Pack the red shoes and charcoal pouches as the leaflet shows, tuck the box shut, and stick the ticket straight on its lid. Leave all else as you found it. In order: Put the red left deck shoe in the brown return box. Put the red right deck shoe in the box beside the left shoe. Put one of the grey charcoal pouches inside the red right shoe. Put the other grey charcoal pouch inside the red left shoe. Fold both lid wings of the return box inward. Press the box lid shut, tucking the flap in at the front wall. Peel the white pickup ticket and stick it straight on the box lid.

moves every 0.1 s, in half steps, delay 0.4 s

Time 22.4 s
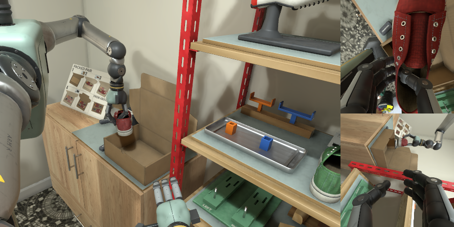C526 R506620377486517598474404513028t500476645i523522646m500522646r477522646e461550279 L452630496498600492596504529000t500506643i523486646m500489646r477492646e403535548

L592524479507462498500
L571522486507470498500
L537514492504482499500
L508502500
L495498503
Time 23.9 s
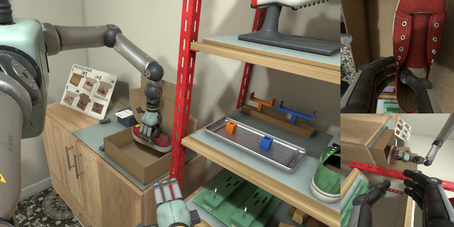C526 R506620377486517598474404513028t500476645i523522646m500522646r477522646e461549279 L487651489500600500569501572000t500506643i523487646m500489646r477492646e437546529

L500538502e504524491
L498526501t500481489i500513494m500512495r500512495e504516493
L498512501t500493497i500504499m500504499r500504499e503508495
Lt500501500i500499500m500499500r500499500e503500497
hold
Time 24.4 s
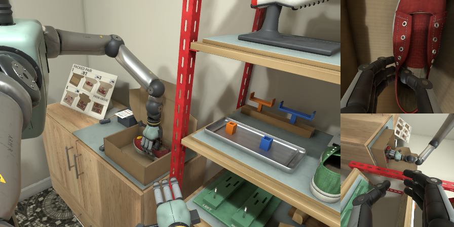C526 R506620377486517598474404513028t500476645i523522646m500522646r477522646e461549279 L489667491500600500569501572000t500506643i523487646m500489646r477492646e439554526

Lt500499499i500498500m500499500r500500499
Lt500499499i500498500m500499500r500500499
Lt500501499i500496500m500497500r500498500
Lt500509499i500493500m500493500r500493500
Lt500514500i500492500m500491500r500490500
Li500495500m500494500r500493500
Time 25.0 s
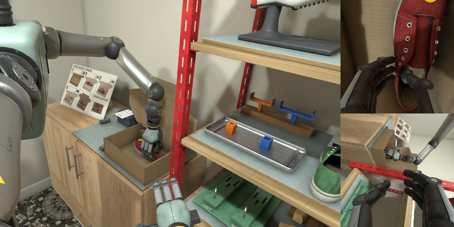C526 R506620377486517598474404513028t500476645i523522646m500522646r477522646e461550279 L489669491500600500569500572004t500509645i523486646m500487646r477489646e439555526

Lt500507501i500498500
Li500501500m500500501
Li500502500m500501500
hold
hold
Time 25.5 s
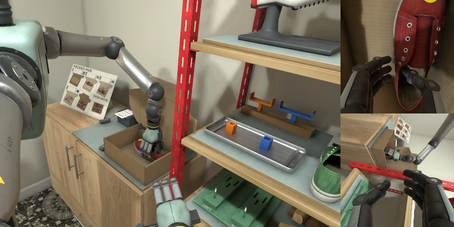C526 R506620377486517598474404513028t500476645i523522646m500522646r477522646e461550279 L489669491500600500569500572024t500521644i523478646m500479646r477480646e439555526

hold
hold
L498498501
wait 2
R471476509493490494500 L498482501
R443452523484480488500 L498464501
R429442547478472482500 L495442503
R421442570473466475500 L493426502t500502500i500498500m500498500r500498500
R424448583473464469500 L479414509499500498500
R432450593472464464500 L459410517499500496500
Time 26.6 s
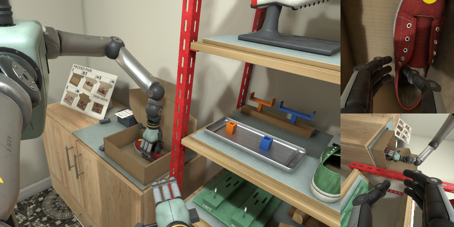C526 R502617378482521596471406515028t500476645i523522646m500522646r477522646e459545277 L489666491500600500569500572024t500522645i523480646m500480646r477480646e439553527

R441450601471464460500 L436412528499500494500
R451454601471466458500e613574587 L422424535498500493500e410454557
R464456596473470460500e631558620 L423434537498500491500
R474458590473472460500 L429440538500500492500
R481462586474474461500 L435442538499500494500
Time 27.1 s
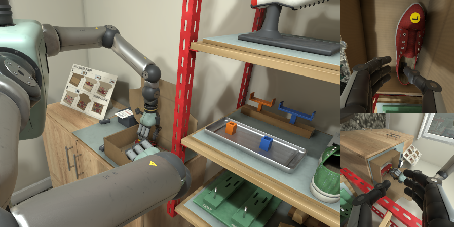C526 R483603400464551578441423524028t500476645i523522646m500522646r477522646e468550283 L482644493503600500569498572027t500524645i523478646m500478646r477479647e427540537

R487462587476474461500 L439440539499500494500
R492460591476472461500e585424693 L438438543499500494500
R498458594476470461500e554378678 L443436548499500496500
R504460594477470459500e519350661 L450432554499500496500e403484510
R514460596477470457500e486340651 L459426560499498496500e411478503
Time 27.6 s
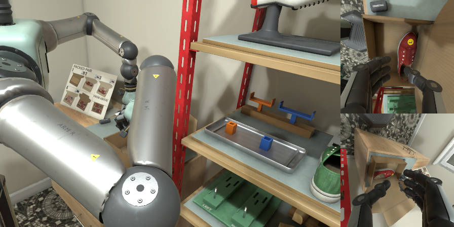C526 R476592425471580553412456518028t500476645i523522646m500522646r477522646e502555323 L463627503511599499569493572028t500524645i523478646m500478646r477478647e400532549

R525458601480466456500e455334643 L469420569e425482496
R538460600484462457500e427342624 L484422576e452478495
R549464596488460458500e409362606 L501428581501500504500e483464492
R558468594493458459500e400386591 L523438584502500509500e521446491
R565470590497458460500e415426578 L545452585503500513500e558436489
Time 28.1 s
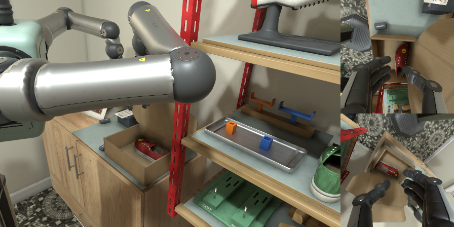C526 R479582452493596527400494496028t500476645i523522646m500522646r477522646e504515368 L450608518517599498568490573028t500524645i523478646m500478646r477478647e372529551

R573472590503456462500e441468566 L566468584503500513500e590436485
R575478588506454466500e471504553 L580488577503500515500e615444476
R573484581509456471500 L583502565505500514500e623452468
R564490567512462476500 L577510549503500511500e616466464
R543496543512472484500 L553510529502500507500e585486471
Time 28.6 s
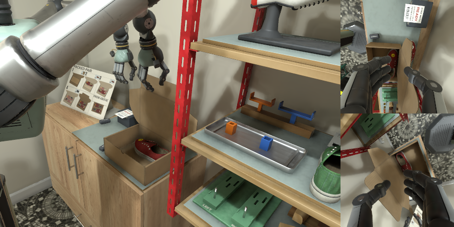C526 R495573479523595520414530458028t500476645i523522646m500522646r477522646e482490392 L456592542511599497569495573028t500524645i523478646m500478646r477478647e380515548

R514498518 L520504509
L500498498
hold
hold
hold
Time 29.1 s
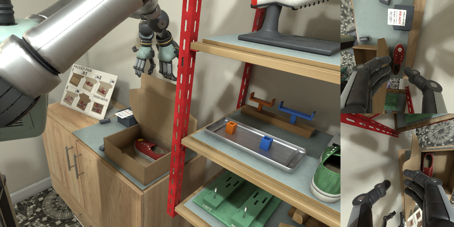C526 R512570497534587535440549437028t500476645i523522646m500522646r477522646e481493398 L475594557500600499569501572028t500524645i523478646m500478646r477478647e403508541

hold
R503502495 L503500495
R504500493 L501498494
hold
hold
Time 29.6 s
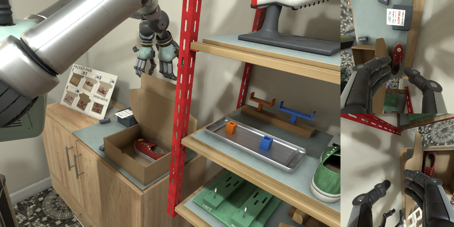C526 R511569497534587536440550437028t500476645i523522646m500522646r477522646e481493397 L474593557500600499569500573028t500524645i523478646m500478646r477478647e403508541

L497498495
hold
R499504498 L499498496500494500500
R496518499 L499498498500480500500
R494530499 L498498500500466500500
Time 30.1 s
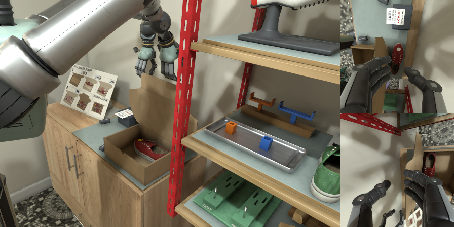C526 R512570497534587536440550437028t500476645i523522646m500522646r477522646e481493397 L475593557500600499569500573028t500524645i523478646m500478646r477478647e404508541

R494540501500500498500 L498498500500454500500
R493546502 L498498500502448500500
R493548502 L498498500502446500500
R490544498 L498498500500446500500
R481532485505500497500 L498496500500446500500e507498498
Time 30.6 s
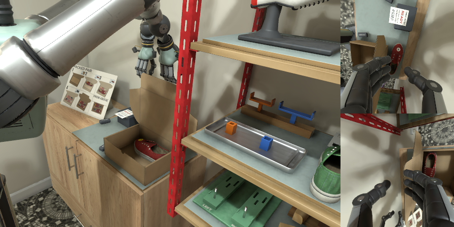C526 R512575497534587536440550437028t500476645i523522646m500522646r477522646e483496398 L475594557500600499554501584028t500524645i523478646m500478646r477478647e404509542

R470522470508500494500 L498496500500446500500e508490494
R461512456508500492500 L499496498500448500500
R453510447508500492500 L496498499500446500500
R453510447510500492500 L496498501500446498500
R455514448511500490500 L498498501502446499500e507500498
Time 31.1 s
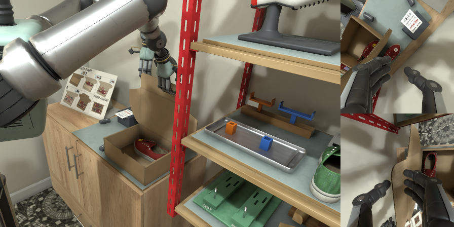C526 R509586497536585538441552438028t500476645i523522646m500522646r477522646e486500398 L475594558500600499505501600028t500524645i523478646m500478646r477478647e404509542

R455520448511500490500e501492488 L500498500502446500500e513488491
R455522448510500492500 L500496500500446500500
R456526450510500492500t500502499 L498496500500444500500
R459528455508500492500 L498500500500446500500
R464526461506500491500 L498498501500446500500e504504499
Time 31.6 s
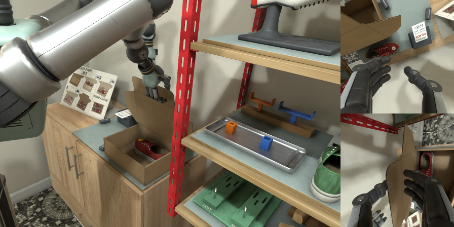C526 R497590484543578545447563443029t500475645i523522646m500522646r477522646e488497391 L474594559500600500455500589028t500524645i523478646m500478646r477478647e404510542

R471520468506500493500 L500500500500446500500e510494494
R484510482t500502500 L510504494500448498500
L523518483500450498500e522508495
L543548465499446496500e536522494
L559572452500444492500
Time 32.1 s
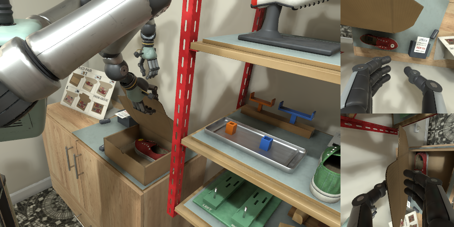C526 R486597473549570552452571449029t500476645i523522646m500522646r477522646e486497394 L475594560500600499416500555028t500524645i523478646m500478646r477478647e405510542

L560588449500444492500
L557592450500444490500
L558590448500446490500
L559588444500448492500
L561586443502446492500
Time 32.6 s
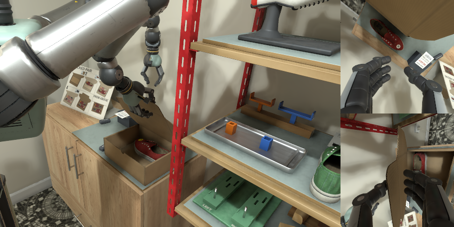C526 R485598472550570552452572450028t500476645i523522646m500522646r477522646e486497395 L487609551504600500400504501028t500524645i523478646m500478646r477478647e413518541

Rt500502499 L558584446504446491500
L545578457504450493500
L530562470503460495500
Rt500502500 L514530485503480497500
L503506495
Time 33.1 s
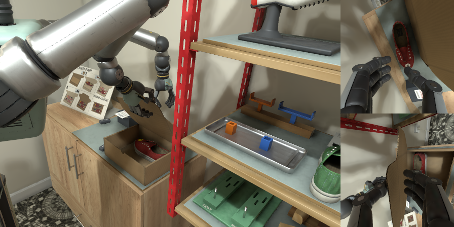C526 R485598472550570552452572450028t500476645i523522646m500522646r477522646e486497395 L504634538510599505413511451028t500524645i523478646m500478646r477478647e428534536

L499498498500500498500
hold
Rt500501500
hold
R497498497 L497494497
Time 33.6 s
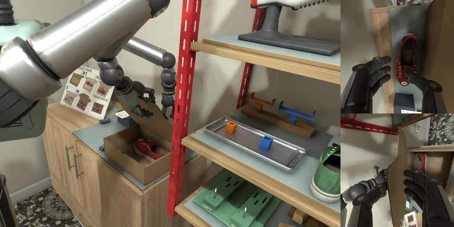C526 R485598472550570552452572449027t500477645i523522646m500522646r477522646e486497395 L508642534511599508424513436028t500524645i523478646m500478646r477478647e433541532

R495498497 L495494497
hold
hold
hold
Rt500501499 L499518496
L498542491500498500500
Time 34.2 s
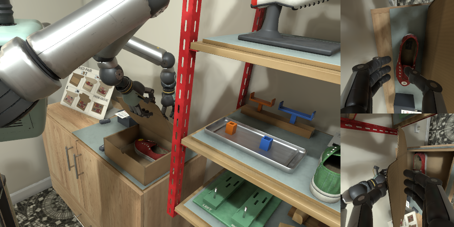C526 R485598472550570552452572449028t500477645i523522646m500522646r477522646e486497395 L508642534511599508424514437028t500524645i523478646m500478646r477478647e433541533

L498556489
L500562490e521532480
L499562494e519536480
L503554497e517538479
L502548499
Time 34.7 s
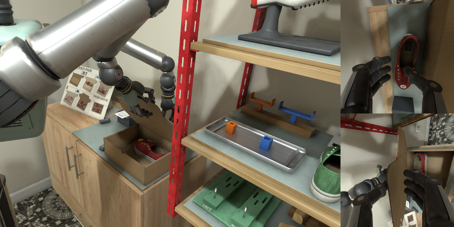C526 R485598472550570552452572449028t500476645i523522646m500522646r477522646e486497395 L508652533510599508425513436028t500524645i523478646m500478646r477478647e434546531

L502542499
L500532500
Rt500501500 L500520498
L499508498
L499500498
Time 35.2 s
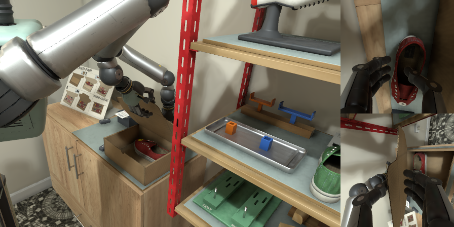C526 R485598472550570552452572449028t500476645i523522646m500522646r477522646e486497395 L509666533510599508425513436028t500524645i523478646m500478646r477478647e438554527

hold
Lt500497500i500503500m500503500r500503500
Lt500495500i500504500m500505500r500505500
Li500504500
Lt500495500i500504500m500505500r500505500
Lt500495500i500504500m500505500r500505500
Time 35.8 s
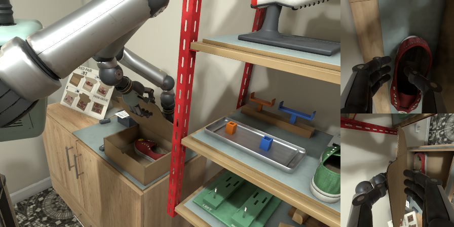C526 R485598472550570552452572449028t500476645i523522646m500522646r477522646e486497395 L509669533511599508424514436026t500523645i523479646m500479646r477479647e439557525

Lt500495500i500504500m500505500r500505500
Lt500495500i500504500m500505500r500505500
Lt500495500i500504500m500505500r500500499
Lt500495500i500504500m500501500r500499499
Lt500495500i500504500m500499499
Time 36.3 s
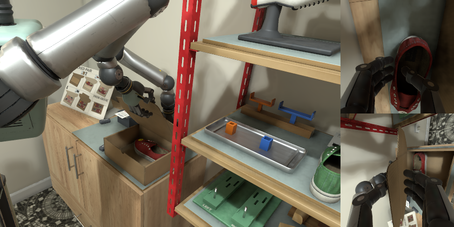C526 R485598472550570552452572449028t500476645i523522646m500522646r477522646e486497395 L509669533511599508424514436013t500517645i523484646m500486647r477485647e439557526

Lt500495500i500504500
Lt500495500i500505500
Lt500499500i500501500
Lt500493496i500504498m500505499r500504499
Lt500483490i500510495m500511497r500510497
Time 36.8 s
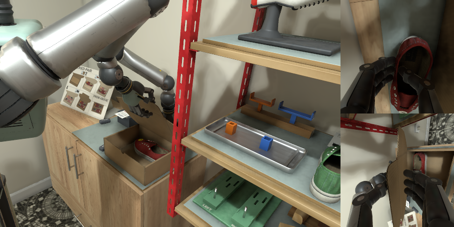C526 R485598472550570552452572449028t500476645i523522646m500522646r477522646e486497395 L509669533511599508424514436006t500510645i523489647m500487646r477485646e439557526

Lt500474483i500516493m500516494r500515494
Lt500474483i500516493r500515494
Lt500474483m500515494
Rt500502500
Lm500515493
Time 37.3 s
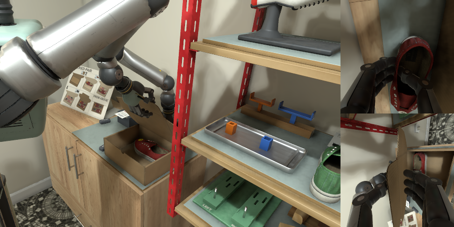C526 R485598472550570552452572449028t500476645i523522646m500522646r477522646e486497395 L509669533511599509424514436000t500506643i523492646m500489646r477487646e439557526

Lr500514494
L499488498
L499472498
L496448499
R497498495 L491424502
L481404510500504500500e481440528
L469394519500508502500e467430533
Rt500501499 L461392524501514502500
L458388521501518502500
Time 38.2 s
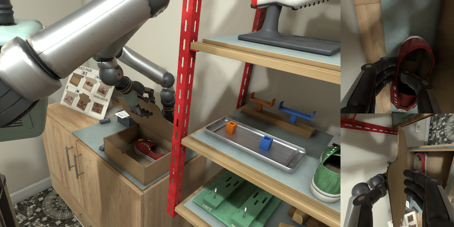C526 R485598472550570552452572449027t500477645i523522646m500522646r477522646e486497395 L509661534511599508425514436000t500506643i523492646m500490646r477487646e436551530

L462384513500522502500
Rt500500499 L461388507499526504500e461440515
Rt500501500 L462384505501530502500e458438512
Rt500500501 L463386499501532502500e461444507
L462388495499536504500e465444502
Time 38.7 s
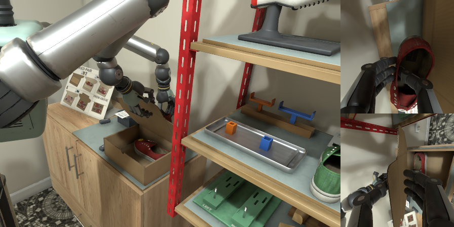C526 R485598472550570552452572449027t500477645i523522646m500522646r477522646e486497395 L500633539513599507418515445000t500506643i523492646m500490646r477487646e422533540

Rt500501500 L463386491499538504500e466432494
L464386487501538502500e468424486
L463384483503540503500e467426482
L462388477501542502500e469428476
L460388470501544502500e468428472
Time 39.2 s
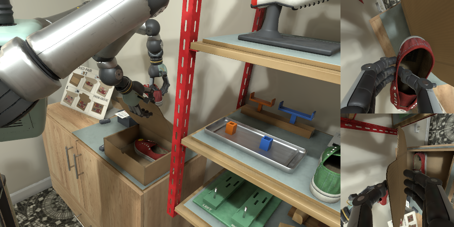C526 R485598472550570552452572449029t500476645i523522646m500522646r477522646e486497395 L490603540514599502405514473000t500506643i523492646m500490646r477487646e408516543

L458392463503544503500e469426466
L457398457503544503500i500513494m500515493r500515493e470432464
L456408452503542503500e470438462
L458422451503538503500e472448464
R505492503 L466442455501530502500e480464473
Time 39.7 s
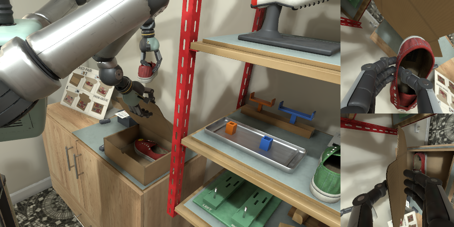C526 R485598472550570552452572449028t500476645i523522646m500522646r477522646e486497395 L480573534514599498402514512000t500506643i523492646m500490646r477487646e395496537

R516482518497500503500 L473460460501522502500
R530474530492500506500 L477472466501518502500
R536470538489500510500 L479476466502518500500
R541470543489500510500t500501499e504498491 L478480464502518500500
R541472545491500510500e500500502 L476484461502518500500
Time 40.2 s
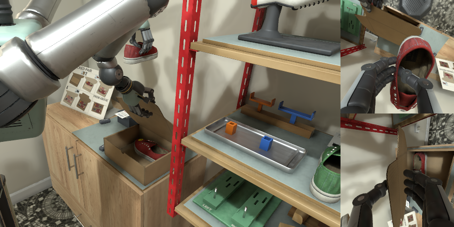C526 R486597473549570552452571449028t500476645i523522646m500522646r477522646e487497393 L469553522512599495411513545000t500506643i523492646m500490646r477487646e386485530

R543474545491500510500 L475488459504518501500
R543480545489500510500t500499500 L476490461504518501500
R544484548490500508500 L479494460502518500500
R544488548492500508500 L479500460501516502500
R546490548492500508500 L479504460502518500500
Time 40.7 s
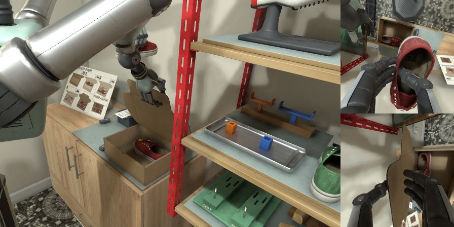C526 R497590485543579545446562443027t500477644i523522646m500522646r477522646e487497392 L463548514510599495420512559000t500506643i523492646m500490646r477487646e382483529

R546494546492500508500 L481508460502518500500e494498499
R541496543494500507500 L480512462502516500500t500475484i500512495m500516492r500516493e496498499
R534498537497500503500 L480516464502516500500e500502502
R524498526 L482522465502518500500e503506505
R510500509500500500500i500499500 L486526466502518500500e507506506
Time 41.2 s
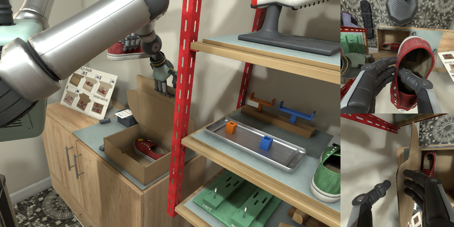C526 R510587498535586537441551437028t500477644i523522646m500522646r477522646e484502402 L457549503509599495432510572000t500506643i523492646m500490646r477487646e380483529

R500498498 L486536466501524502500e514512512
L484550463501532502500e521520517
L486572464504540501500e529522517
L489594469504548501500e539524516
L494606476503554503500e550526514
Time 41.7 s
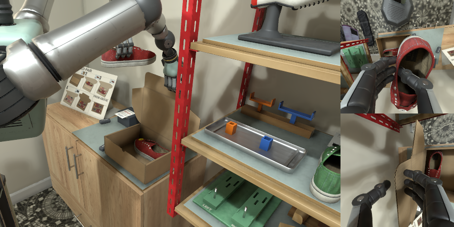C526 R517587506532588534439547436028t500476644i523522646m500522646r477522646e482506409 L453556495507600495445508583000t500506643i523492646m500490645r477488646e381484530

L499610487504556501500e557528512
L503610495504554501500e563546519
L504612499504554501500e569560521
L507612504502554499500e564574524
Ri500499500 L508612508502554499500e561576521
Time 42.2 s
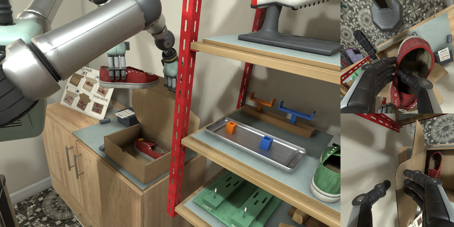C526 R517587506533588534439547436028t500476644i523522647m500522646r477522646e482506409 L450583487502600496490504599000t500506643i523492646m500490645r477488646e392491534

L508610510504556499500e555584519
R499498496 L508612510504556499500e550586514
L508602508503550497500e536580511
Ri500499500 L505590505503544497500e526576510
L501562504503532497500
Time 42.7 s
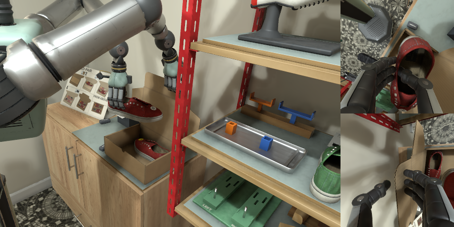C526 R517587506533588534439547436028t500476644i523522647m500522646r477522646e482506409 L452612489499600497536503593000t500506643i523492646m500490645r477488646e411511540

L500526502
hold
hold
hold
L500522498496502501500t500475485m500517492r500516492
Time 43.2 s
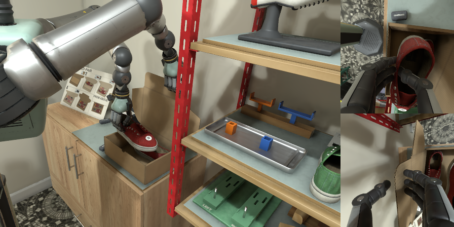C526 R517587506533588534439547436028t500476644i523522647m500522646r477522646e482506408 L454636491499600500569500572000t500506643i523492646m500490645r477488646e418526541

Ri500498500 L500550498493502504500e500556508
L499566498492502506500e505568505
L500570500490502508500e508554500
L502568500487500511500
Ri500499500 L504562501485500513500
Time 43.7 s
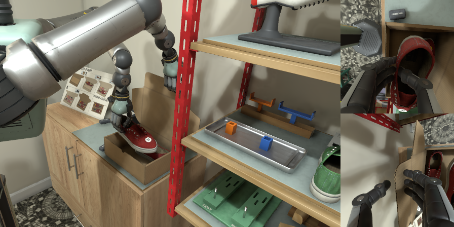C526 R517587505533588534439547436028t500476644i523522647m500522646r477522646e482506409 L454640491498600498570502572000t500506644i523492646m500490645r477488646e418532542

L503556503485500511500
L503550503487500509500
L504536501492500506500
Ri500500499 L502524500495500505500t500480489i500509497m500513494r500512494
L500512500t500493497i500503499m500504498r500504498
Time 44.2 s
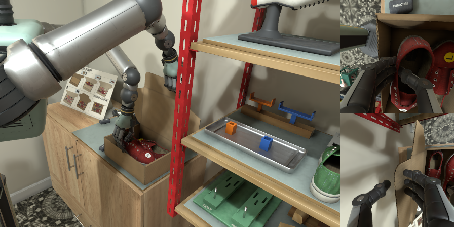C526 R517587506533588534439547436028t500476644i523521647m500522646r477522646e482506408 L455659492487598487569518570000t500507644i523492646m500490645r477488645e421545541

Lt500501500i500500499m500499500r500499500
Li500500499
Lt500501500i500500499r500499500
Ri500499500 Lt500501500i500499500m500499500
Lt500502500i500497500m500497500r500497500
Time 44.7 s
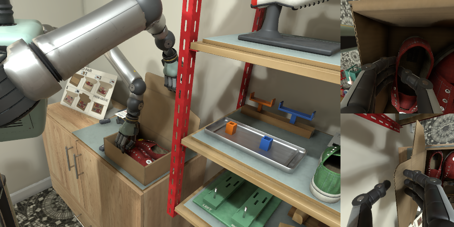C526 R517587506533588534439547436028t500476644i523522646m500522646r477522646e482506408 L456667493482596481568526569000t500507644i523491646m500489646r477488645e423549539

Lt500508499i500494500m500494500r500495500
Lt500509500r500495501
Li500496501m500497501
Lt500504501m500500501r500499501
Lr500501500
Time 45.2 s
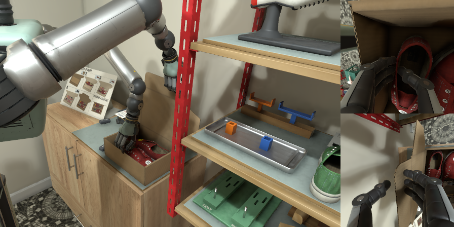C526 R517587506533588534439547436028t500476644i523522646m500522646r477522646e482506408 L456667493482597481568526569005t500510644i523489646m500487646r477485646e423549539

Lr500502500
Lr500502500
hold
R499494498i500499500 L500496498
R500478498 L502484500
R502456500i500499500 L505468503
R500438498 L506448508
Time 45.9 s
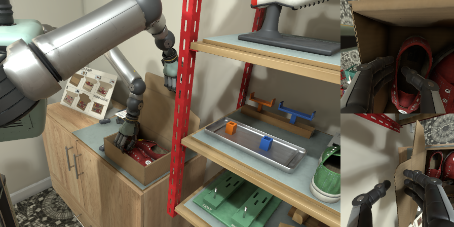C526 R517587506533588534439547436028t500476644i523522646m500522646r477522646e482506408 L456667493482597481568526569017t500518645i523484647m500484647r477483647e423549539

R494428492 L505434512t500501500i500498500m500498500r500499500e488458507
R478428470i500499500 L487432521503496495500t500505500i500495500m500495500r500495500e462454520
R460438445498500501500 L460438531507492489500t500508500i500491500m500491500r500492500
R445466421493500504500i500501500 L431448539510488484500t500511500i500489500m500489500r500489500
R438494407490500508500i500501500e513466439 L413458547513484479500t500512500i500488500m500488500r500488500e349504546
